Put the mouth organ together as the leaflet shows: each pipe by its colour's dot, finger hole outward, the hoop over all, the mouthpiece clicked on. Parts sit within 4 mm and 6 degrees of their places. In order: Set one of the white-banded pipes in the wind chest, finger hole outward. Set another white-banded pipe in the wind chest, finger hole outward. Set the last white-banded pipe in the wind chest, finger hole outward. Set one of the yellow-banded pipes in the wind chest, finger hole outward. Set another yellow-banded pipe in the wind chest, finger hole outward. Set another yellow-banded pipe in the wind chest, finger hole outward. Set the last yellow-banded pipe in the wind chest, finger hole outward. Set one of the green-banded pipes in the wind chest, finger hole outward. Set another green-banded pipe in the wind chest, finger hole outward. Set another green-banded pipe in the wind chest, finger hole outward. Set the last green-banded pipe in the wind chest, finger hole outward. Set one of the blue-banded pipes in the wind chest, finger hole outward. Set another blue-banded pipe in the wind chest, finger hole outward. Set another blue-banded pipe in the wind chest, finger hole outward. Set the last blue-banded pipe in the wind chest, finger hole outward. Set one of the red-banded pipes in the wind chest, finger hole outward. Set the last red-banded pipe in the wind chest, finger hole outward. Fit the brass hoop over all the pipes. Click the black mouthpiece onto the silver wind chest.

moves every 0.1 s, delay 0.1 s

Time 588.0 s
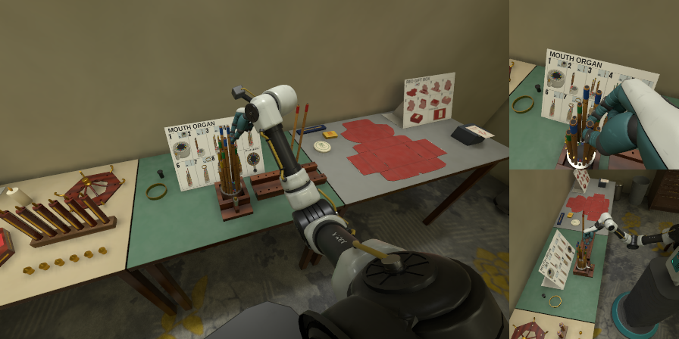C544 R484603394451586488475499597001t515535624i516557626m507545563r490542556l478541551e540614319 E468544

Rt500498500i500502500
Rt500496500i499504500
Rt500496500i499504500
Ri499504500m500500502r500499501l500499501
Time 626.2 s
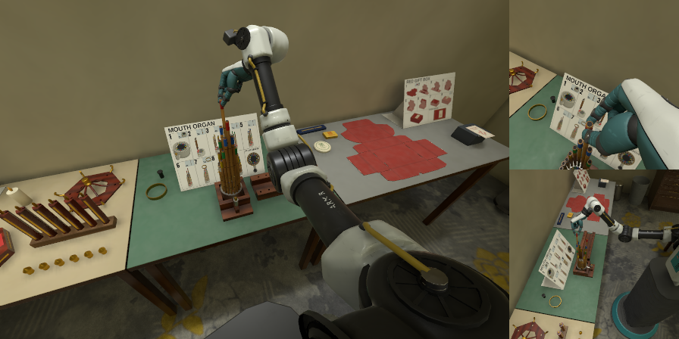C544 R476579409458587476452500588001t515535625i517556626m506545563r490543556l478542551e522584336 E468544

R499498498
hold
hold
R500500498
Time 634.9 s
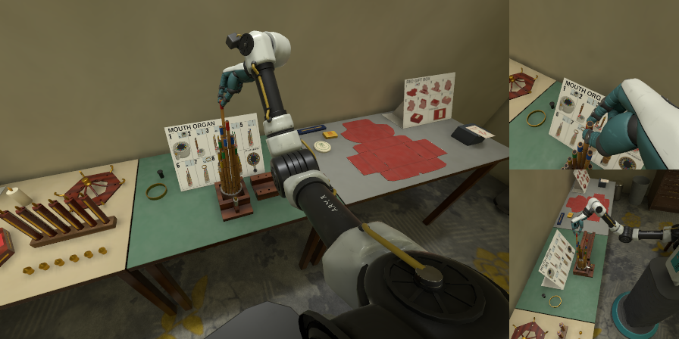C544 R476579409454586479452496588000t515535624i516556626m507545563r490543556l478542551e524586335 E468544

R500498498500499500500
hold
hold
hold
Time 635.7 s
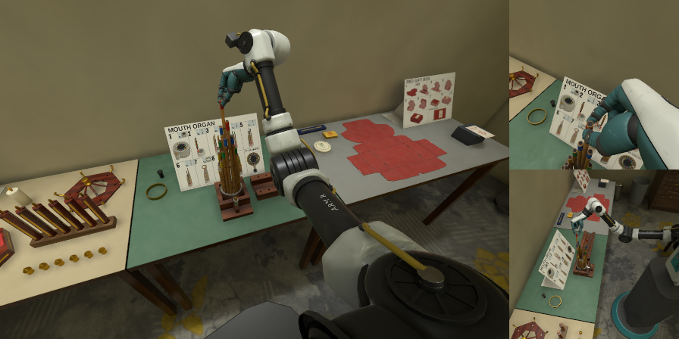C544 R476579409455587479452497588000t515535624i516556626m507545563r490543556l478542551e524586335 E468544

R500498498
hold
hold
R500499498
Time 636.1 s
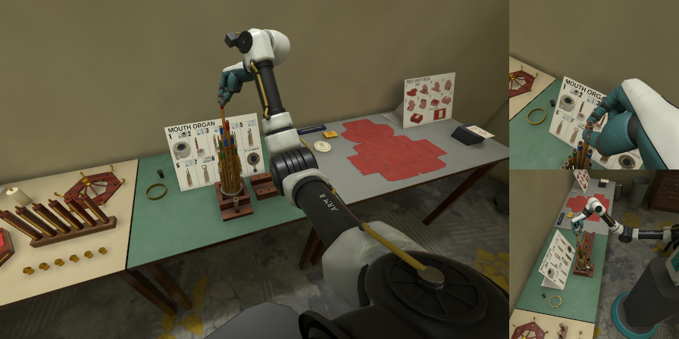C544 R476579409455587479452497588000t515535624i516556626m507545563r490543556l478542551e524586335 E468544

R499501498
R499502498
R499502498
hold
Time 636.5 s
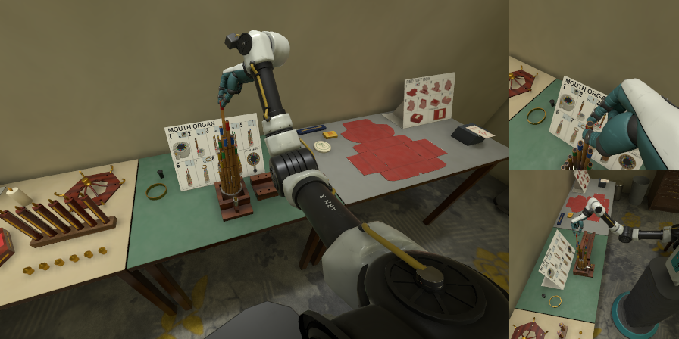C544 R476580409455587479452497588000t515535624i516556626m507545563r490543556l478542551e524587335 E468544

hold
hold
R499506498
R499514498
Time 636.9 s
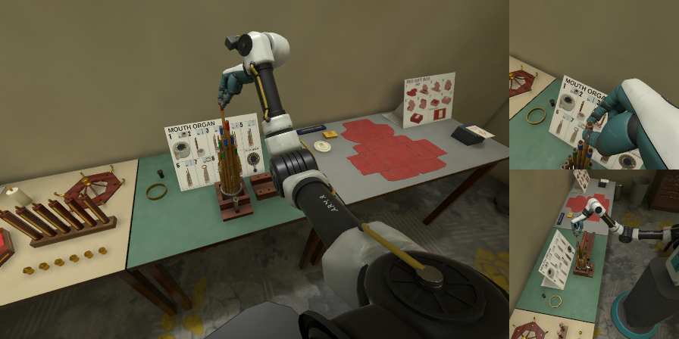C544 R476581409455587479452496588000t515535624i516556626m507545563r490543556l478542551e524587335 E468544

R500519498
R500516498
R500510498
hold
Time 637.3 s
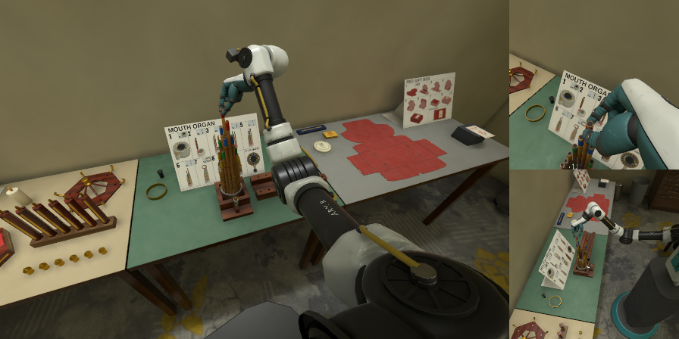C544 R476588409455587479452497588000t515535624i516556626m507545563r490543556l478542551e526592333 E468544

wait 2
Rt501505499i501495499
Rt500501500i500499500
Rt500498500i500502500
Rt500496500i499504500
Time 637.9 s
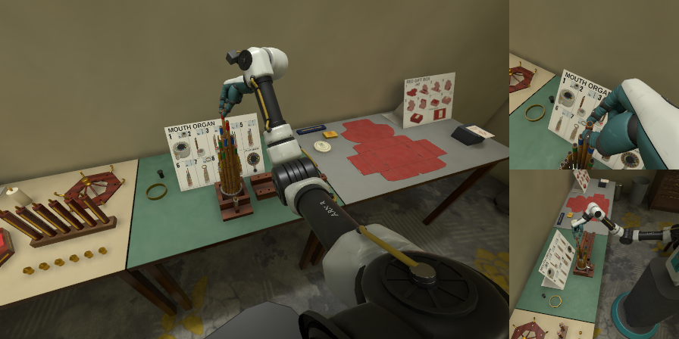C544 R476589409455587479452497588003t515533625i516557626m507545563r490543556l478542551e526592333 E468544

Rt500495500i499507499m500500502r500499502l500499501
Rm500497504r500498504l500499504
Rt501500500i499503499m500500505r500499503l500499503
Rt500502500m500500503r500499506l501498503
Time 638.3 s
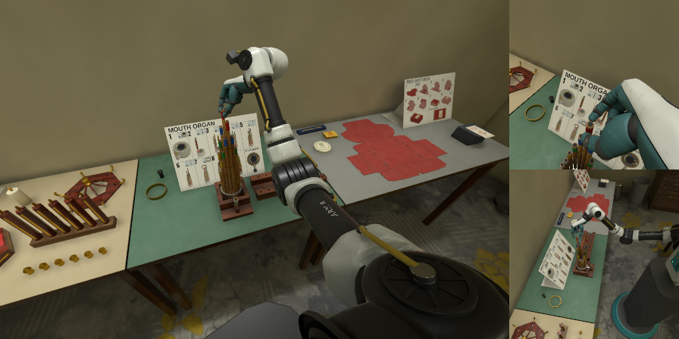C544 R476588409455587479452497588009t515529625i515563625m507543567r490541560l478540554e526592333 E468544

R501491499t500500499i500501500m500502505l501498503
R503478499t500499500r500499505l501499503
R508483503498505498500r500500502
R516510507495513495500m499500502r500500502l500500502
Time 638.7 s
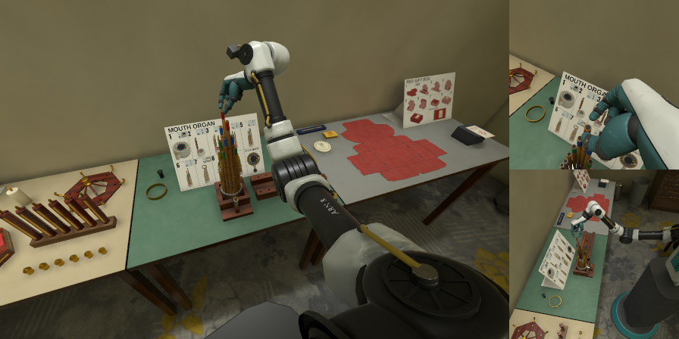C544 R477583410455587479454497589011t515529624i515565625m507545571r490540565l479539558e525588334 E468544

R522540511492519492500r500500501
R525556513491522492500
R525560514490523492500m500499501
R525561514489522493500
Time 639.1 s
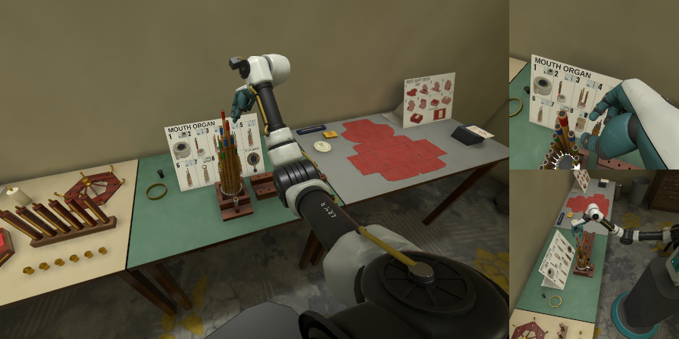C544 R487603416458589480481512597011t515529625i515565625m506544573r490540566l478538559e527595332 E468544

R524560514489522494500m500499501
R525561513489522495500m500500501l501501500
R523558512490521496500m500500501
R521551511491518497500
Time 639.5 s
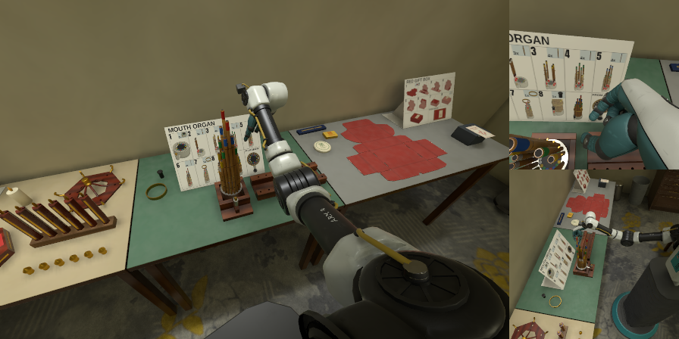C544 R497627422458588478510528595010t515529625i515565625m506544574r490540566l479539559e527597330 E468544

R514541507493514498500
R505532502496509499500
R498521498498504499500
R497508497
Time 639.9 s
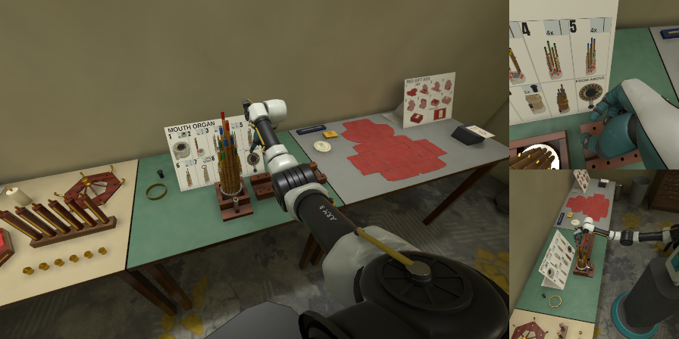C544 R500642424457587477524535591010t515529625i515565625m506544574r490540566l479539559e525595331 E468544

hold
hold
hold
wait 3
R499497499
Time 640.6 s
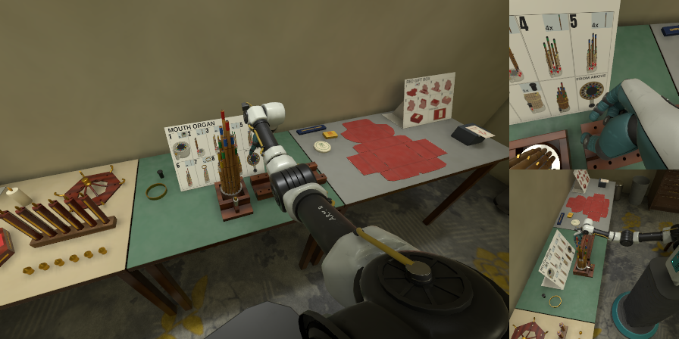C544 R500642424457588477524535591010t515529625i515565625m506544574r490540566l479539559e525595331 E468544

hold
hold
hold
R497487494
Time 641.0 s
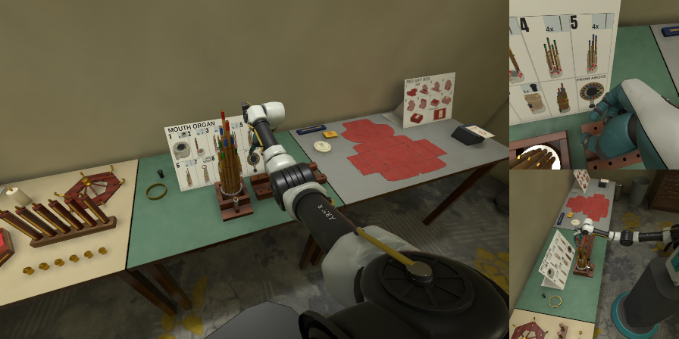C544 R499642424457588477524535591010t515529625i515565625m506544574r490540566l479539559e525595331 E468544

R493474491
R488457488
R485447485
R482439483501500500500
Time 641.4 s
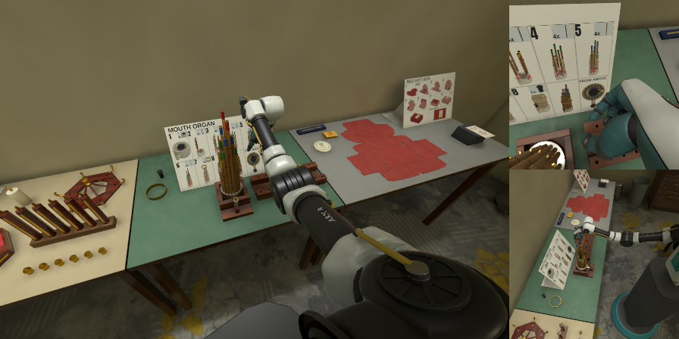C544 R496631421457588478524535591010t515529625i515565625m506544574r490540566l479539559e524597330 E468544

R481435481502500499500
R480434481506499496500
R479432480510498494500
R479435480513498492500
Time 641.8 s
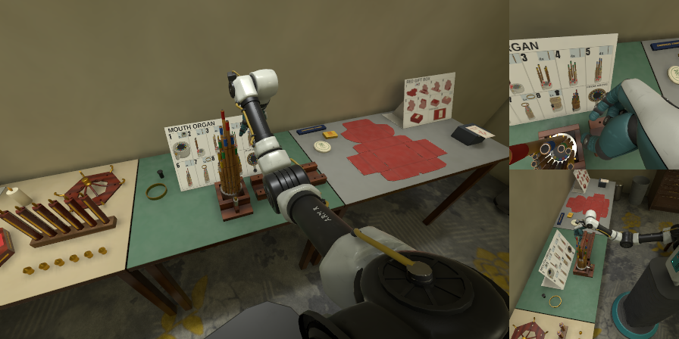C544 R489607415460590483525528593010t515529625i515565625m506544574r490540566l479539559e517594330 E468544

R479436480515498491500
R481443482514499491500
R483454485512499492500
R483474490509499494500
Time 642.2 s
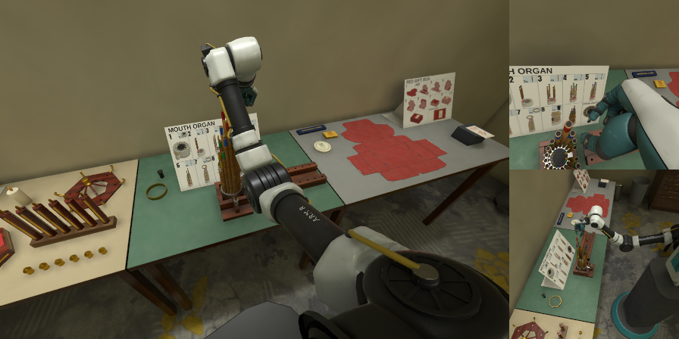C544 R483584409471596500525507596010t515529625i515565625m506544574r490540566l479539559e505590327 E468544

R483492496
R488502499502500499500
hold
hold
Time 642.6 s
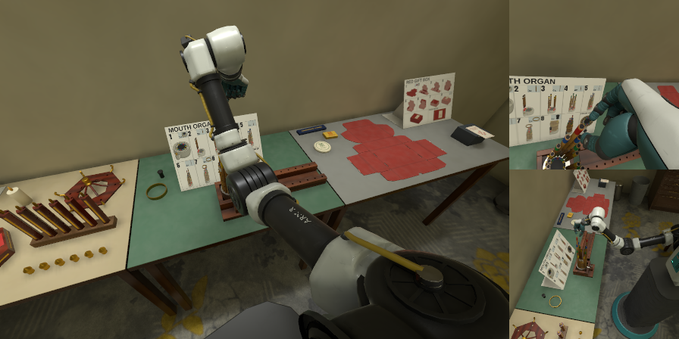C544 R478581408475597507525500597010t515529625i515565625m506544574r490540566l479539559e501590325 E468544

hold
hold
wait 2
R499499498
hold
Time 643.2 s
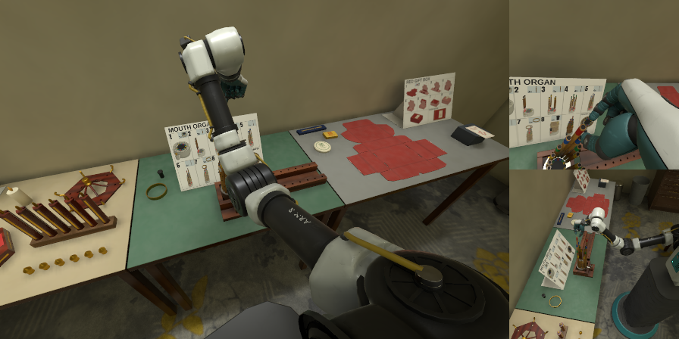C544 R477581408475596507525500597010t515529625i515565625m506544574r490540566l479539559e501590325 E468544

hold
hold
R499506500500499500500
R497513502
R497517502
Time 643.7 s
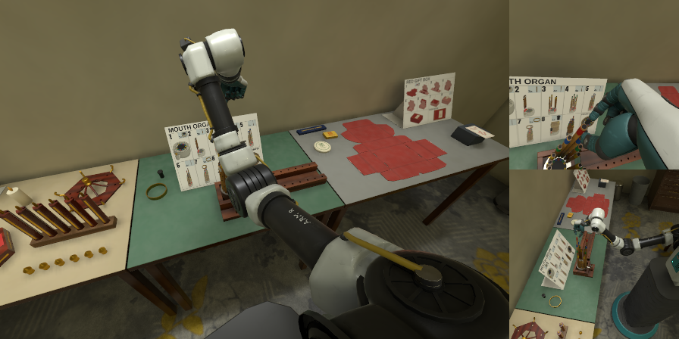C544 R477584408475597506524500597010t515529625i515565625m506544574r490540566l479539559e501591325 E468544

R497514501
R498509499
hold
R499498498
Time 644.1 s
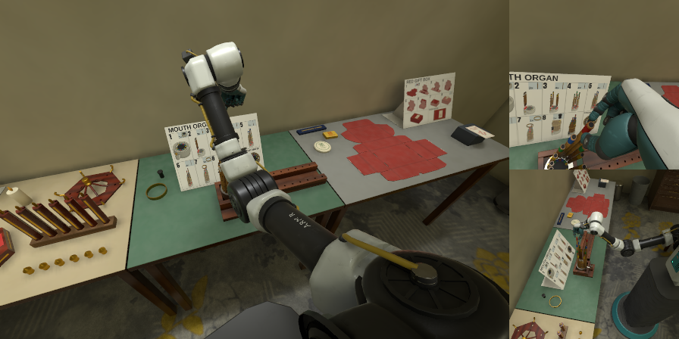C544 R476588409474596506524500597010t515529625i515565625m506544574r490540566l479539559e502594324 E468544

R499498498500500499500t500506500i500495500
hold
Rt500506500i500495500
Rt500505500i501495500
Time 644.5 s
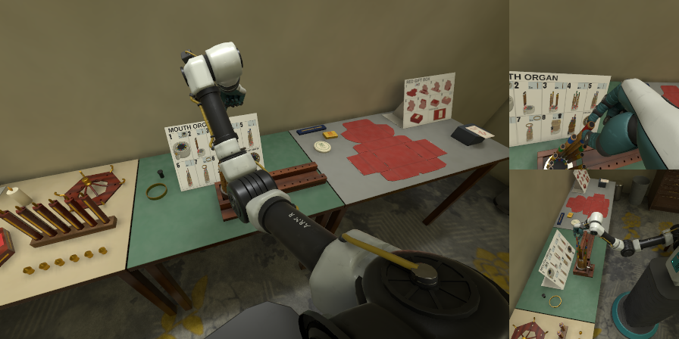C544 R476588409475597506524500597002t515535625i516560626m506544574r490540566l479539559e501593324 E468544

Rt500505500i501495500
Rt500503499i500497499
Rt501507497i501493497m500500498r500500498l500500499
Rt501510496i502491496m500500497r500500497l500500497
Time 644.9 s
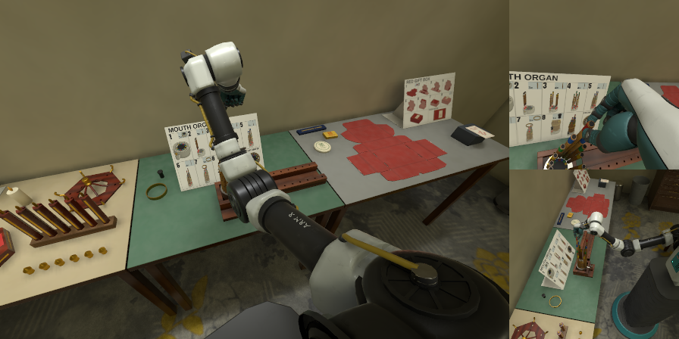C544 R476588409475597506524500597000t515536625i516558626m506544574r490540566l479539559e501593324 E468544

R500498498500499500500m500500497r500500497
R500498498500495500500i501491497m500500497r500500497l501500497
R500498499500492500500m500500497r500500497
R500498499500493500500m500500497r500500497l501501498
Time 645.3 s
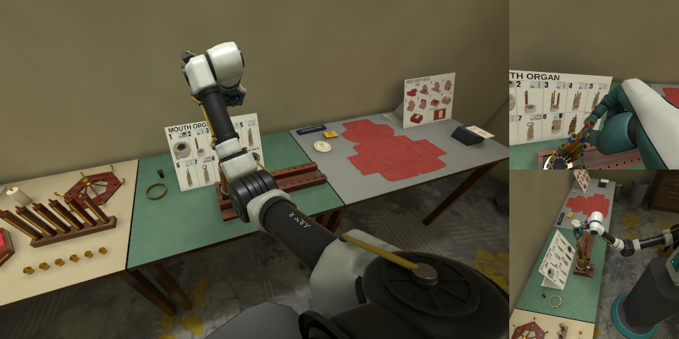C544 R476588409475597505519500598000t515537624i516558625m506544570r490540562l479539555e503593324 E468544

Rm500500497r500500497l500500498
hold
Rm500500497r500501497l500500498
hold
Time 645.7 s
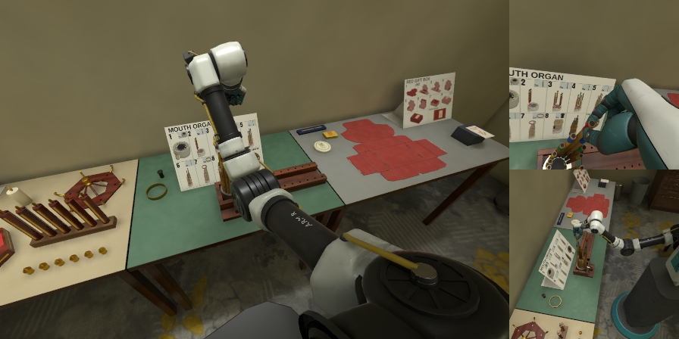C544 R476588409475597504516500599000t515537624i516558625m506544567r490540559l479540553e503593324 E468544

Rt501505499i501495499m500500499r500500499
Rt501500500i500499500m500500502r500499502l500500501
Rt500498500i500502500m500500502
Rt500496500i500504500r500500501
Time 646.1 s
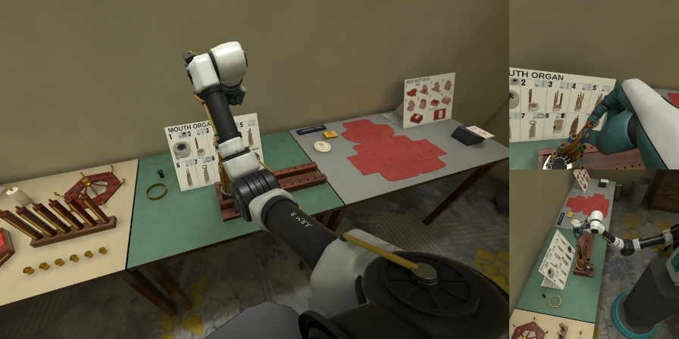C544 R476588409475597504516500599002t516535625i516559626m506544567r490540559l479540553e503593324 E468544

hold
Rt500497500m500500501r500500501l500500501
Ri499501500m500499503r500500503l500500503
Rm500499504r500500504l500500503
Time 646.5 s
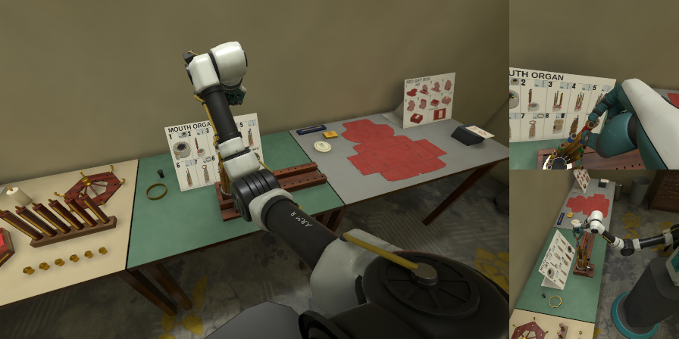C544 R476588409475597504516500599007t515532624i516562626m506544569r490540560l478540554e503593324 E468544

R500491498t499498500i499502500m500499504l500500503
R501479498t500498500m500500502r500501503
R507472500496501502500m500500502r500500502l500500502
R518476502488503504500t500499500m500501502r500500502
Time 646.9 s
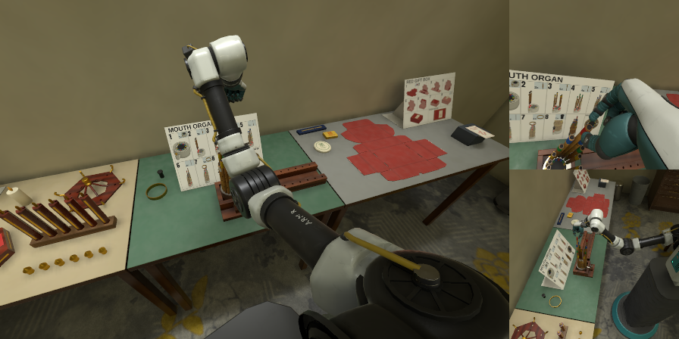C544 R477583409474597502516502599009t515530624i515564626m506543573r490540564l478540558e503589327 E468544

R528485505480505507500
R531493506474507509500l501499501
R530500506471508511500
R529506505470508512500
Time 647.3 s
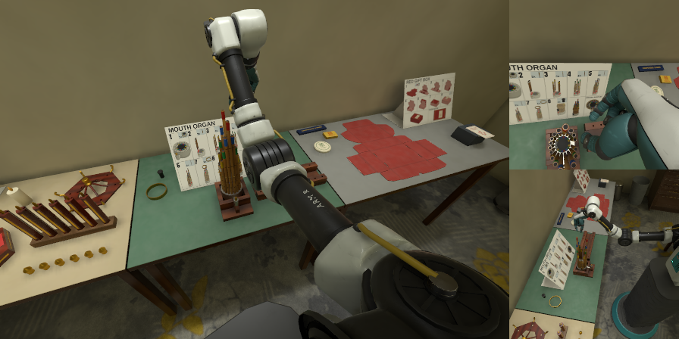C544 R488579411463589475522535591010t515529624i515564626m506544574r490540566l479539559e512574336 E468544

R525522503474507511500
R518544501482506508500
R511563500489504504500
R506570499
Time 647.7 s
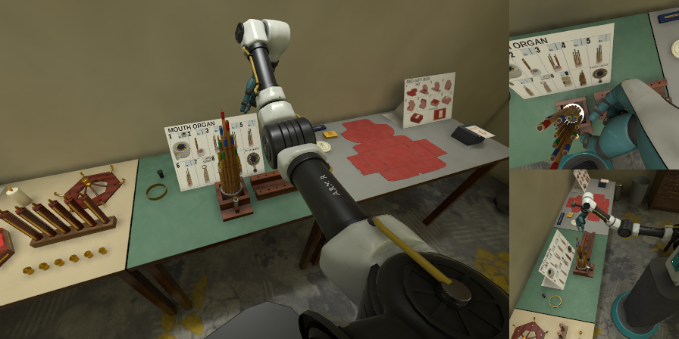C544 R495595411450574455523562575010t515529624i515564626m506544574r490540566l479539559e521572339 E468544

R504568499499501501500
R503570498
R503569498
R502568498500500500500
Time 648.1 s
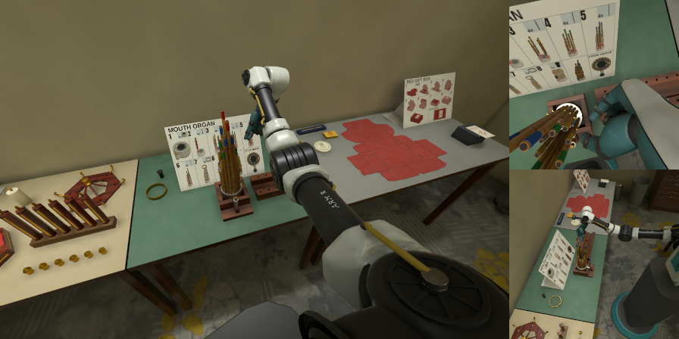C544 R496622412449573454523563574010t515529624i515564626m506544574r490540566l479539559e524586335 E468544

R501565498
R501558497
R499545496
R495532494
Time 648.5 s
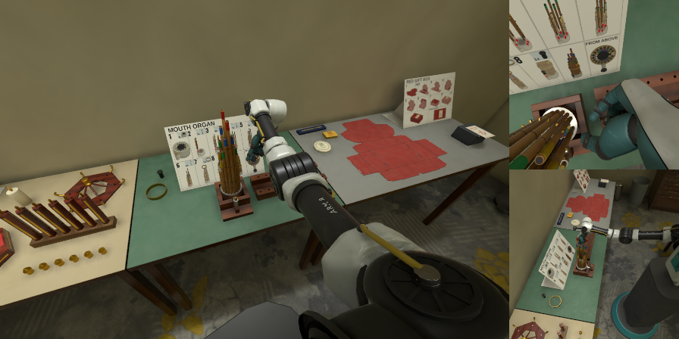C544 R497646411449572453523564574010t515529624i515564626m506544574r490540566l479539559e523589334 E468544

R494518493
hold
R500500497
hold
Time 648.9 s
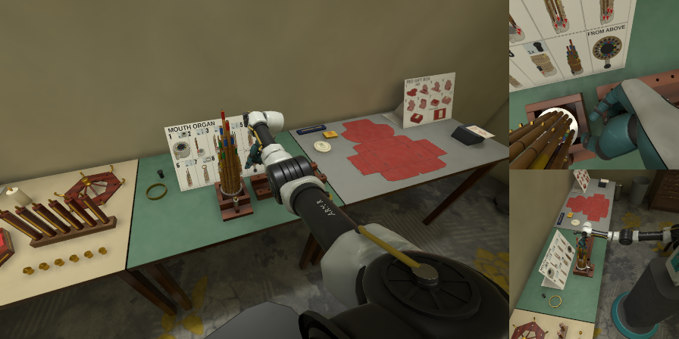C544 R496652410449573454523563574010t515529624i515564626m506544574r490540566l479539559e523590333 E468544

hold
R498485498
R496470499
R495450501500501500500
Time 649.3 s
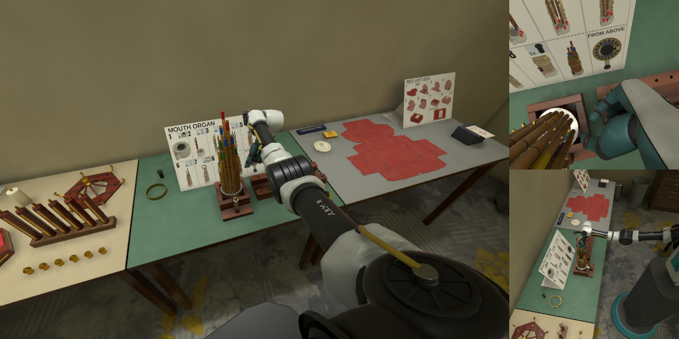C544 R495647411449573454523563574010t515529624i515564626m506544574r490540566l479539559e523591333 E468544

R494438502
R493428504
R492425504500500500500
R492425504500500500500
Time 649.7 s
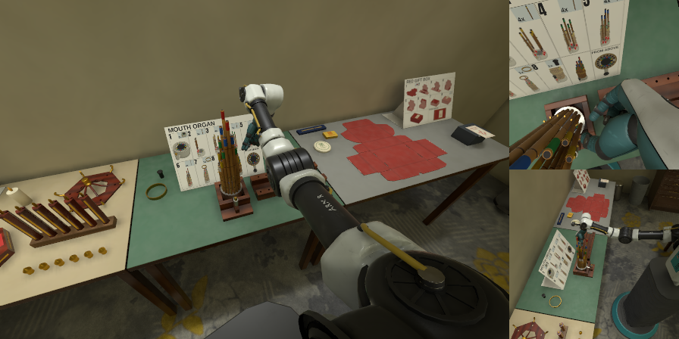C544 R492621413449573455524563574010t515529624i515564626m506544574r490540566l479539559e521582336 E468544

R492427503500501500500
R492433502
R491442501500502499500
R486449501500505499500
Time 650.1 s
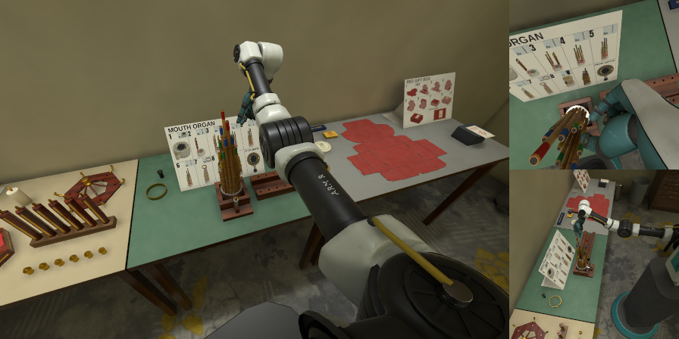C544 R489596415448573456526563573010t515529624i515564626m506544574r490540566l479539559e517562339 E468544

R474455500501513498500
R461465498502521497500
R452480495503527495500
R451492493503528495500
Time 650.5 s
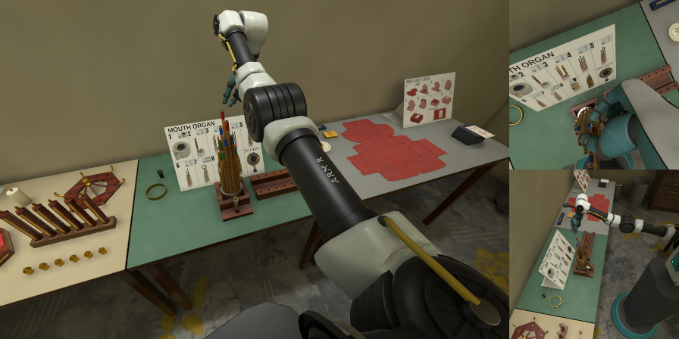C544 R476582416442576471546560566010t515529624i515564626m506544574r490540566l479539559e507551336 E468544

R451498488502529495500
R452501483501529495500
R453509477500528495500
R458523475500525496500
